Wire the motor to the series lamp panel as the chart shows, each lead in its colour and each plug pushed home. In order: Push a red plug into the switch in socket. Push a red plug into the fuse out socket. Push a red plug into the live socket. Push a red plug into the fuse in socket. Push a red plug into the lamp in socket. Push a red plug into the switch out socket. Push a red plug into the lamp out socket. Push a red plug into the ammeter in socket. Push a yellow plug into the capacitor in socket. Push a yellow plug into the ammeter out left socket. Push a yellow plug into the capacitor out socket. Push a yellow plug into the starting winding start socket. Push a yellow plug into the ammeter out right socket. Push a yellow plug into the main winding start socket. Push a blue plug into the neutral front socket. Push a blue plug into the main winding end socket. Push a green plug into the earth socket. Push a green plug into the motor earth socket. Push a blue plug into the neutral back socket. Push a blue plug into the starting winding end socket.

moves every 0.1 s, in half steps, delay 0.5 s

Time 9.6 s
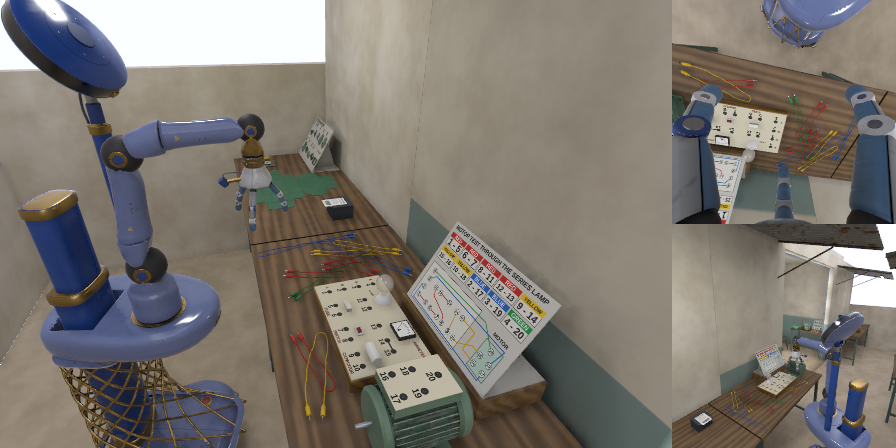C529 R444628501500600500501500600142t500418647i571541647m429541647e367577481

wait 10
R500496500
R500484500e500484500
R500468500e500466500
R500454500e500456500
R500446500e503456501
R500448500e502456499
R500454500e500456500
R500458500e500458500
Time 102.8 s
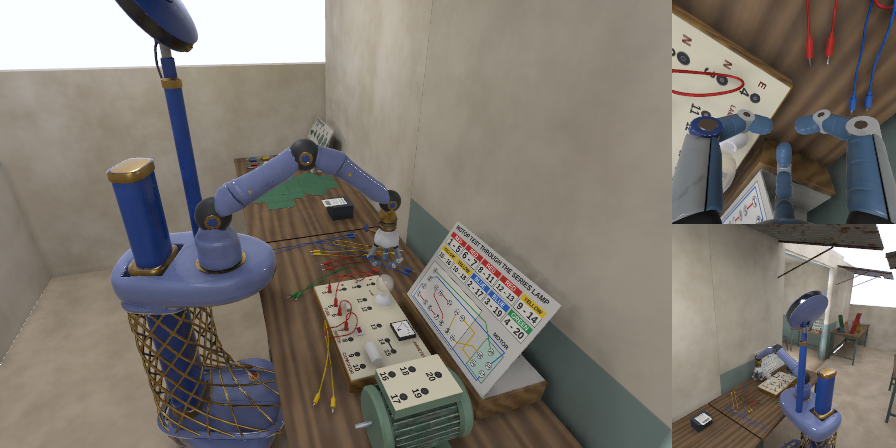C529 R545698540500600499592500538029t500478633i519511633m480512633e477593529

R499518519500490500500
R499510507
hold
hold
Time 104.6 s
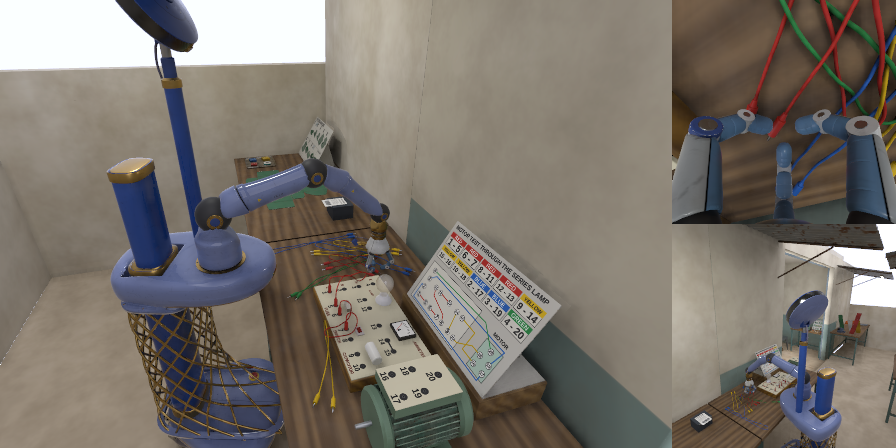C529 R541725568500600500562500579029t500478633i519511633m480512633e482614541

R500514500
R501516502t500495504
R501518502t500495504
Rt500495505
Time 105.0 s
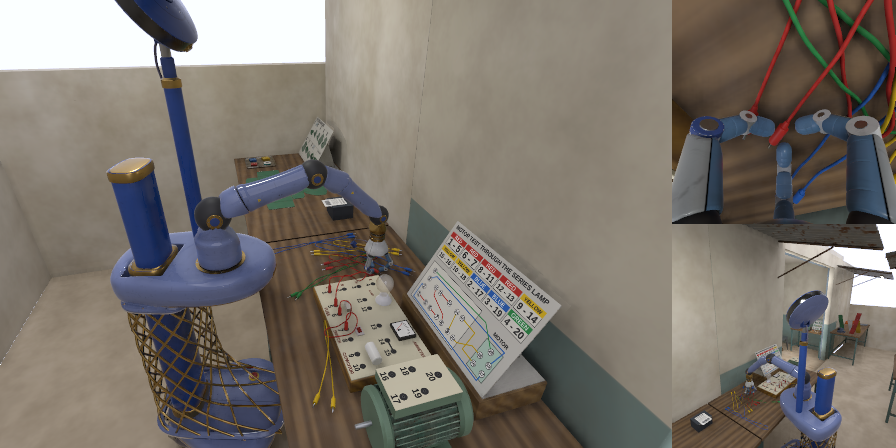C529 R540726567500600499561500579027t500481630i519511633m480512633e482613541

hold
hold
Rt500496505
hold
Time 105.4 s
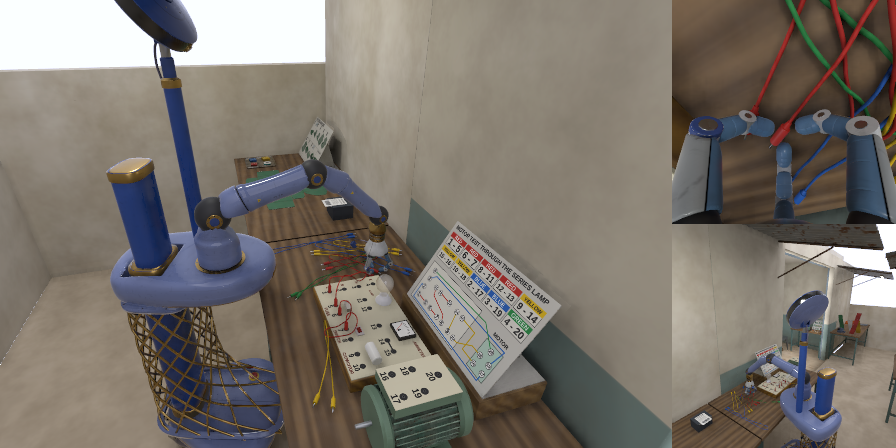C529 R540726567500600499561501579028t500479630i519511633m480512633e482613541

Rt500500503i498499500m503498499
R500516500t500507501i493496500m508495499
R500514500t500503501i497498500m503498500
Rt500503499i493496496m507496496
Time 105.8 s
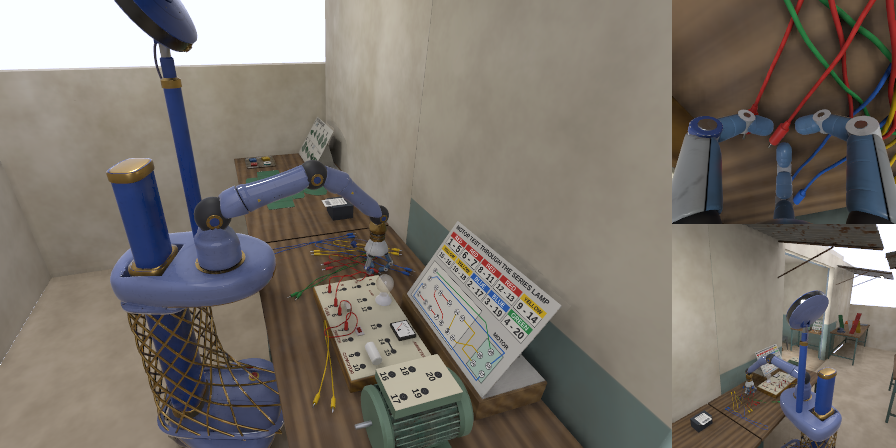C529 R540725567499600498561502579029t500478631i519511633m480512633e482614542

Rt500510494i485492489m514492489
Rt500516490i479488482m521488482
Rt500516489m518487483
Rt500518489i483488485m511486490
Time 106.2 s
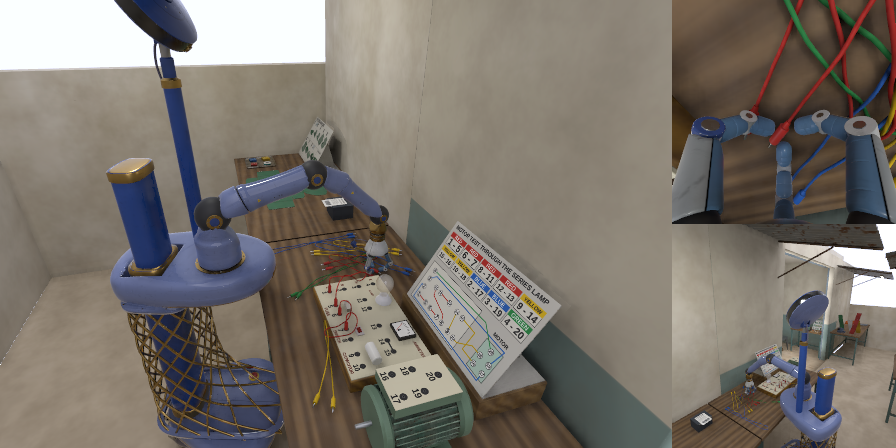C529 R540725567499600498561502579019t500483631i516509633m485509632e482614542

Rt500519487i482489485
R499510498m513488488
R499508498t500518487i483490486m512489489
R501500497t500516488i485491487m510489490
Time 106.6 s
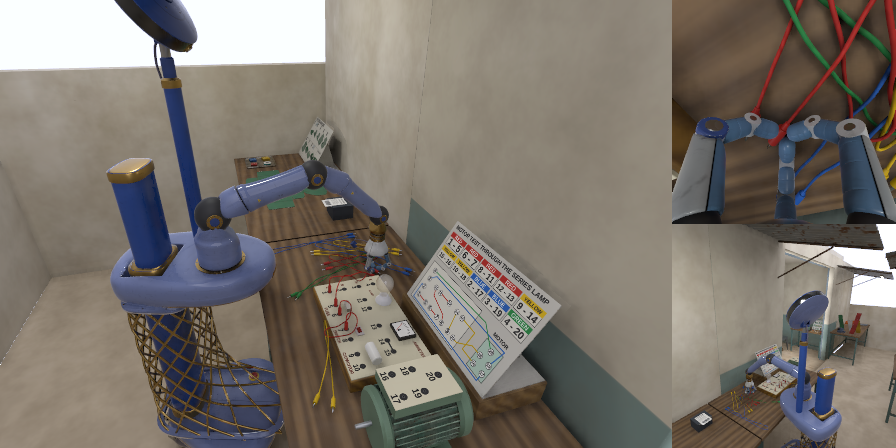C529 R540726567499600499561501579008t500485630i509507629m495508627e482614542

R502488499i486491488m509490491
R500462500t500514489i487492489m508491492
R499438498t500511492i491494494m504493496
R499438498t500509493i494495495m502494497
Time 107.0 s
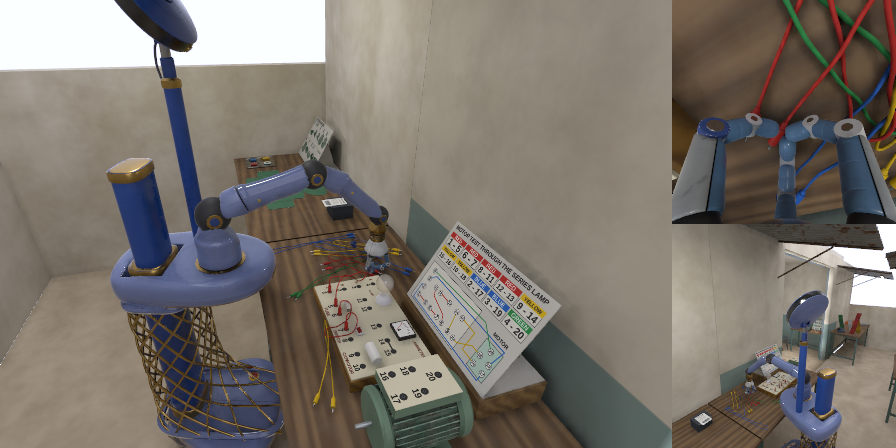C529 R540726567500600499561501579007t500485632i509506629m496507627e482613541

R500456500t500510493i493495495
R501476502t500510492i493495494
R500492500
hold
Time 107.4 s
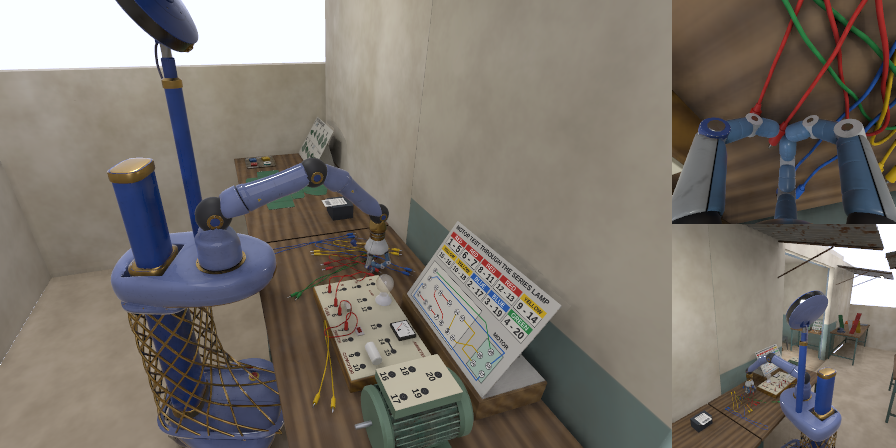C529 R540720567500600500561500579007t500485633i509506630m496507628e481607540

hold
R496494502t500511492i492494494m503493497
R491488505
R484480508500502500500
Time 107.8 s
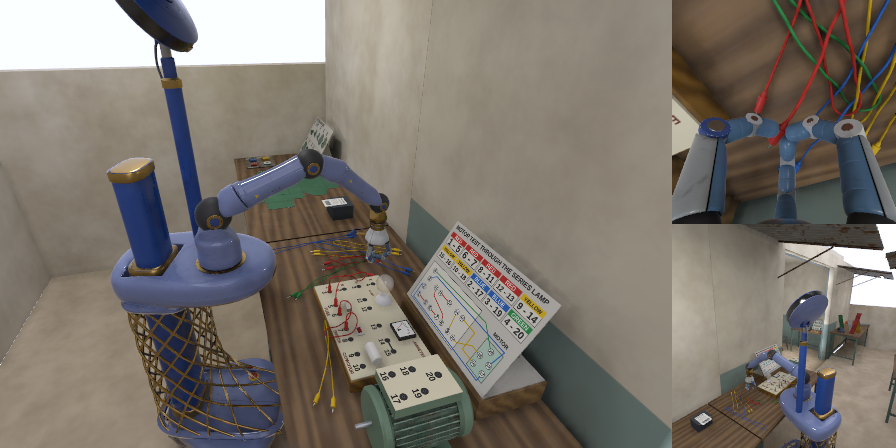C529 R540712567500600500561500579007t500485632i509506630m495508628e479603539

R479472511
R472462515500502500500
R464454517500504500500
R458444523e462448514
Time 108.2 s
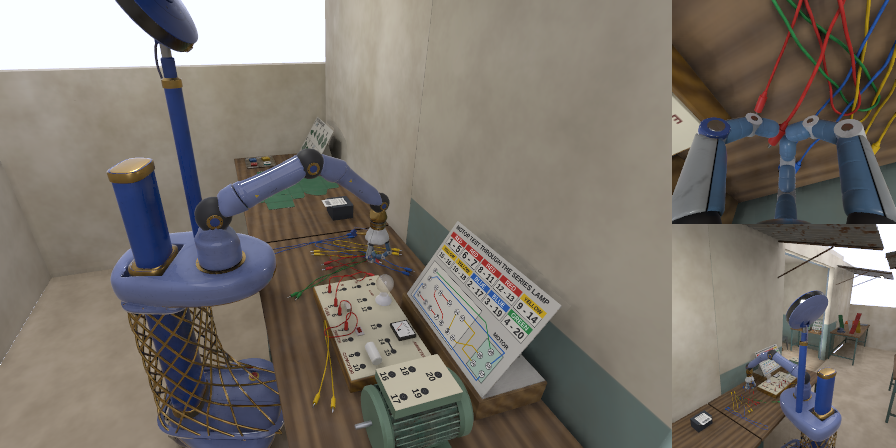C529 R540711567500600500561500579007t500485632i509506630m495508628e479602540

R451434526499504503500t500511491
R442424531499506503500t500512491i492494493m504493496
R436416534499506503500t500513490i490493492m505492495
R436412537500506500500
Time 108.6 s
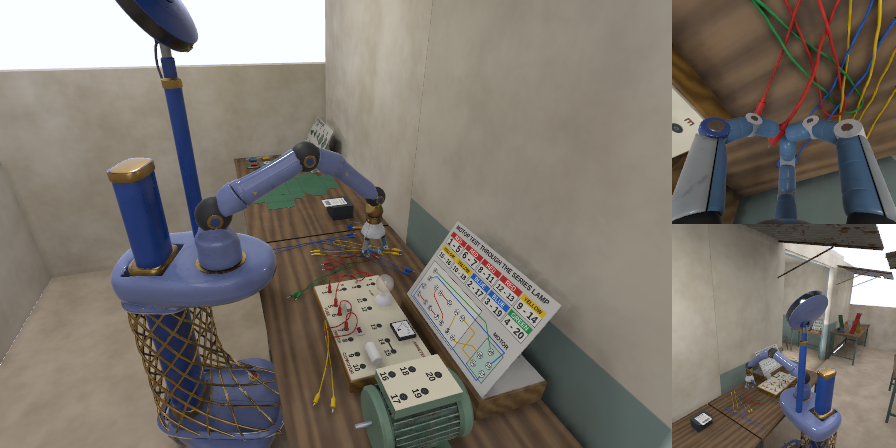C529 R535705570501600500563499578007t500485632i508506630m495508628e474594541

R436410537500506500500
R439406535499506503500
R442404531499508503500
R450402529499508503500
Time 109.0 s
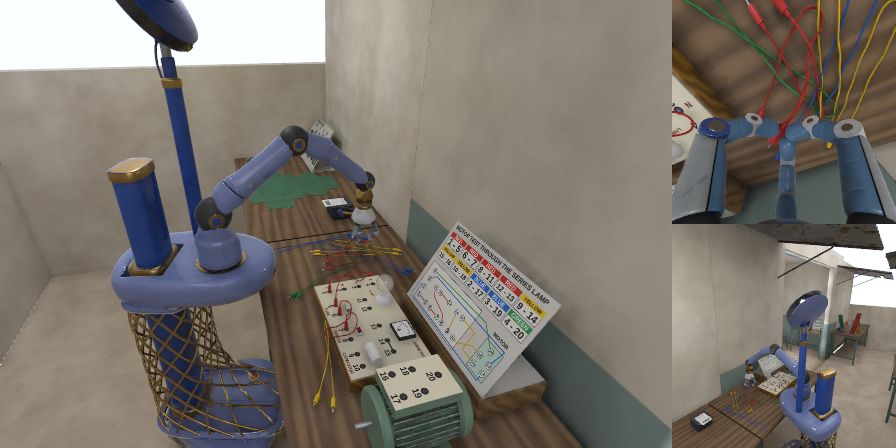C529 R524690576501600500566499575007t500485632i508506630m495508628e463581542

R457398525499506503500
R466394521498506501500
R472394515500508500500
R477390512500508500500t500513489i491493493
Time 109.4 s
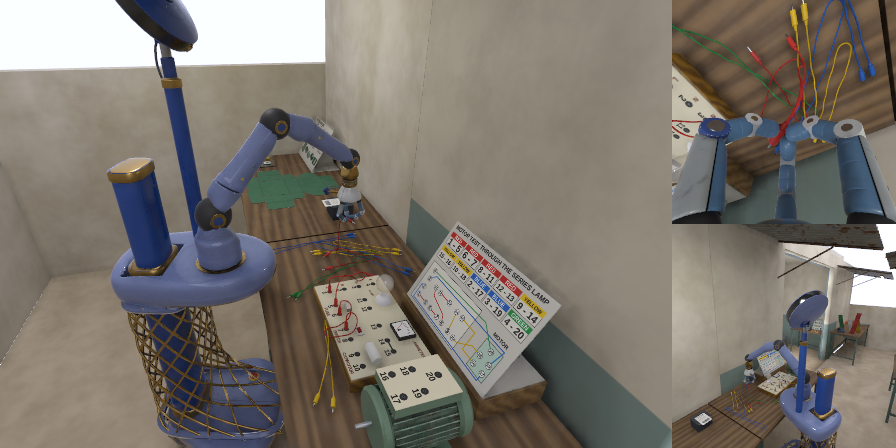C529 R510671584501600500569499572007t500485632i508506630m495508628e449569541

R484388508502508499500
R493388504504508498500
R498384501504508495500
R499384498507508492500
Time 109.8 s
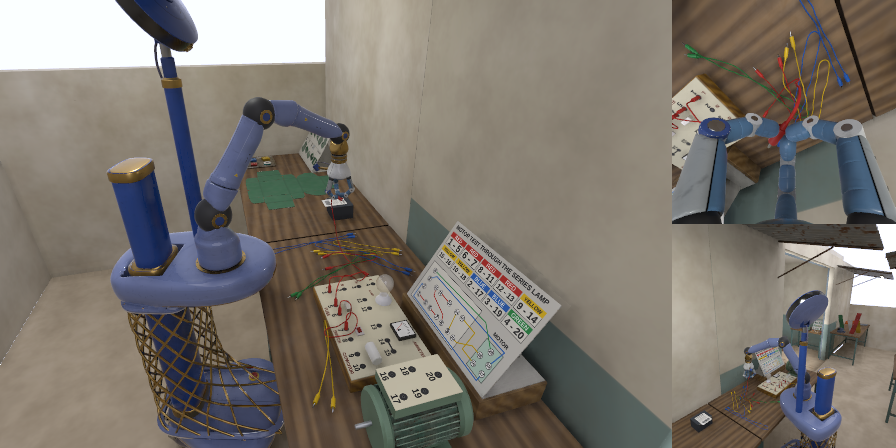C529 R502652588501600500572499569007t500485632i508506630m495508628e442564539

R499386498509508491500
R501396497510508490500
R501410497510506490500
R501420497510506488500
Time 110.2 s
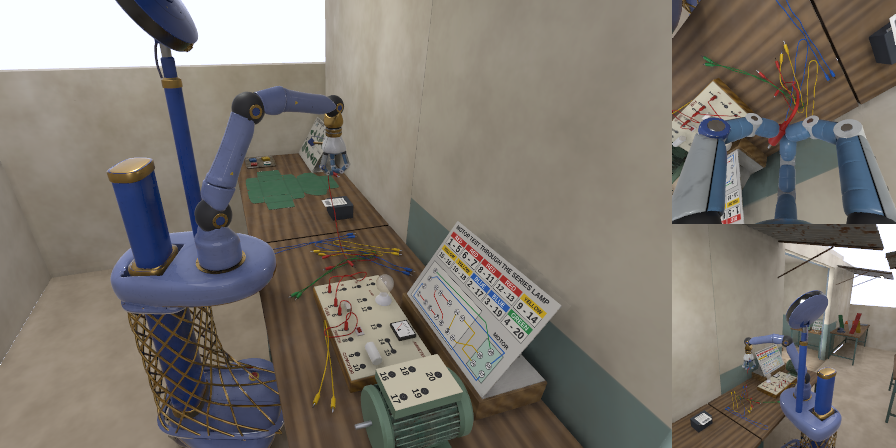C529 R498625590503600502577496564007t500485632i508506630m495508628e435560535

R501432497510504488500
R501444497510504490500i492494493m504492495
R501458497510504493500
R500472500506502494500
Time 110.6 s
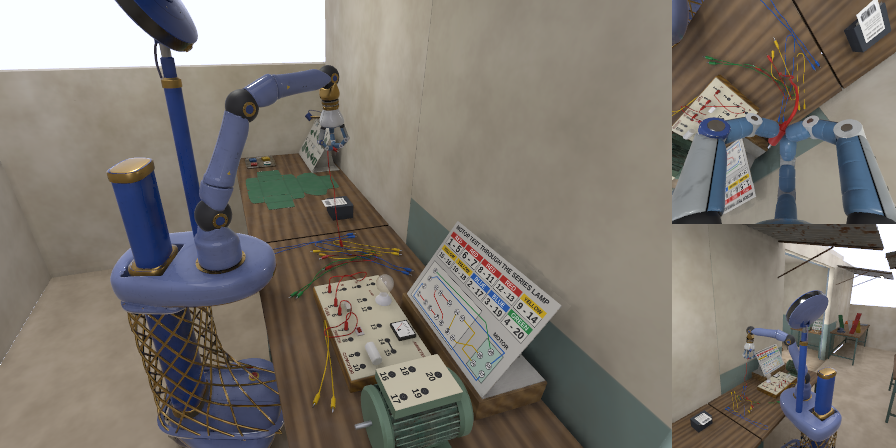C529 R498602590510599509580486559007t500485632i508506630m495508628e431558532

R500482500503500496500
R500490500501500497500
hold
hold
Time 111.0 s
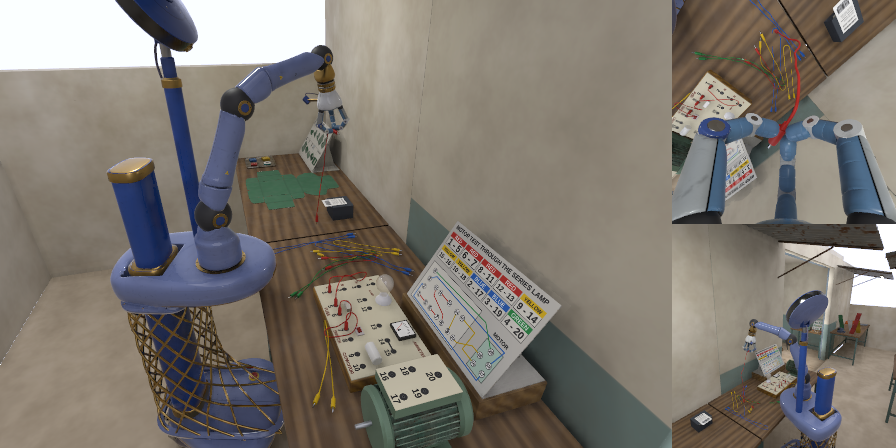C529 R498588589518597516580476555007t500485632i508506630m495508628e429556530

hold
hold
hold
hold
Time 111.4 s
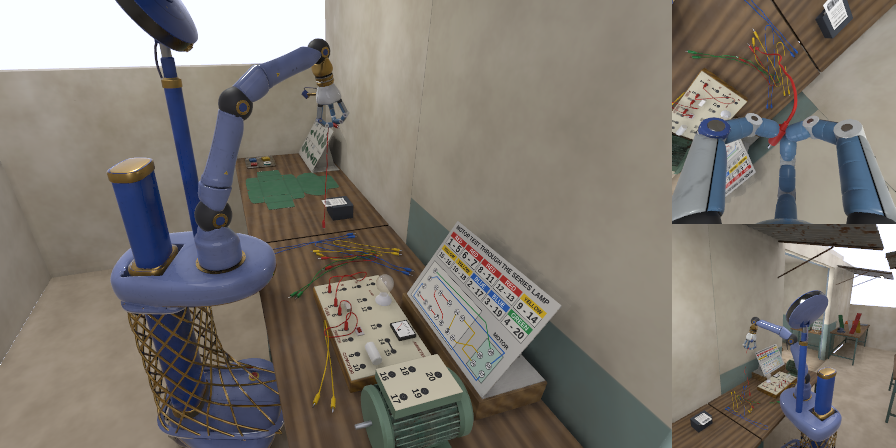C529 R499584589521596518580473554007t500485632i508506630m495508628e429556530

hold
hold
hold
Rt500514488i492494494
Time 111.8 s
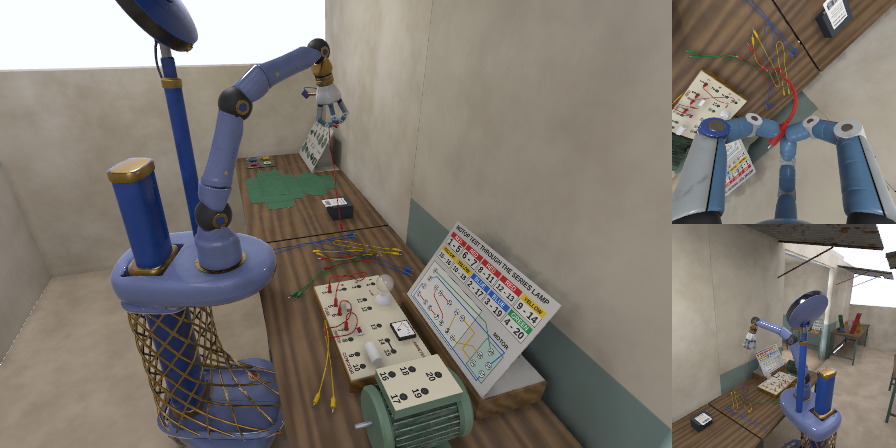C529 R498584589521596518580473554007t500485632i508506630m495508628e428556530

hold
hold
hold
hold
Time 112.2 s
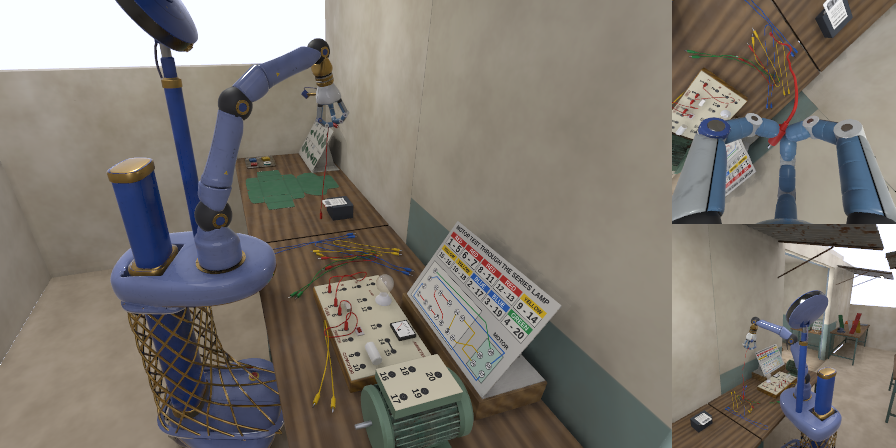C529 R498584589521596518580473554007t500485632i508506630m495508628e428556530

hold
hold
hold
hold
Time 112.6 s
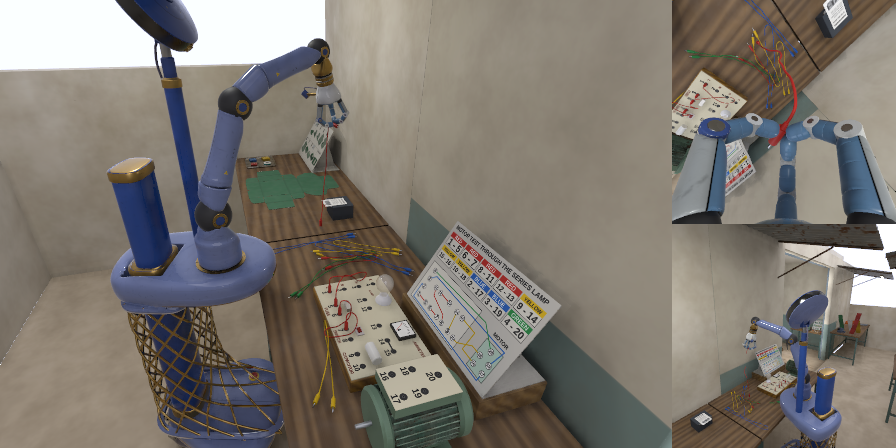C529 R498584589521596518580473554007t500486632i508507630m495508629e428556530

hold
hold
hold
hold
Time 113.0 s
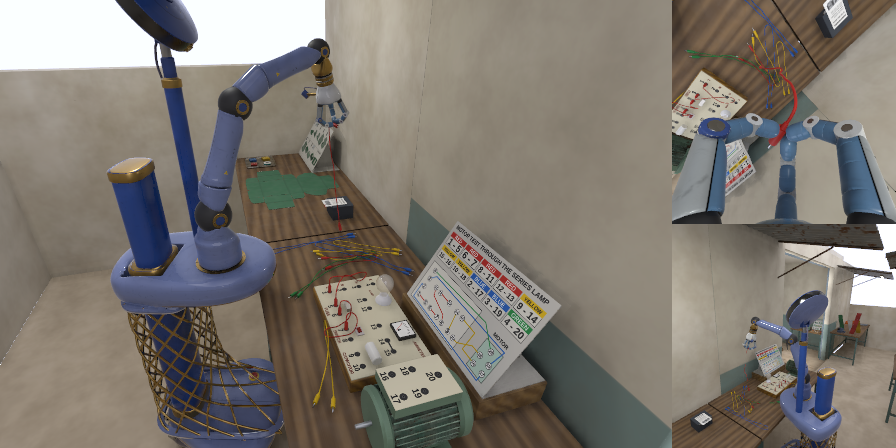C529 R498584589521596518580473554007t500486632i508507630m495508629e428556530

hold
Ri493494495m504491495
hold
hold
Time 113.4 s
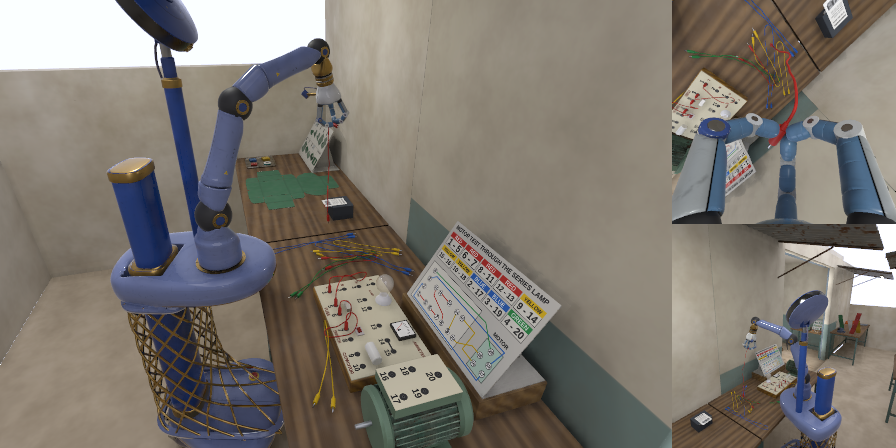C529 R498584589521596518580473554007t500486632i508507630m495508629e428556530

hold
hold
hold
hold
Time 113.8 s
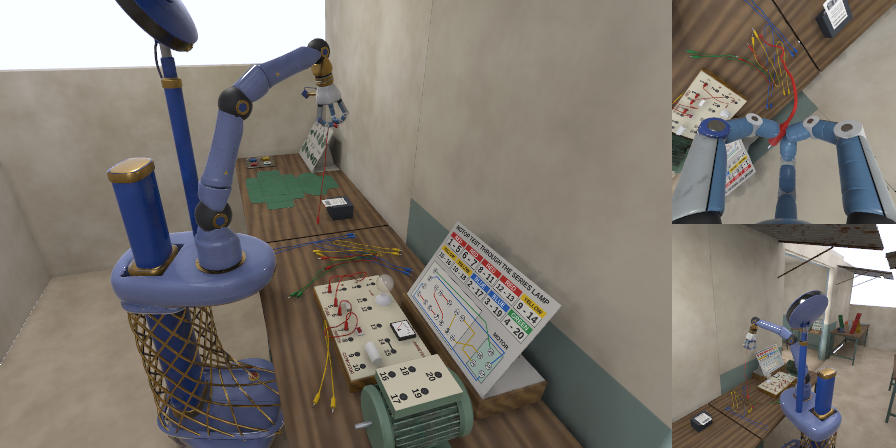C529 R498584589521596518580473554007t500486632i508507630m495508629e428556530

hold
hold
hold
hold
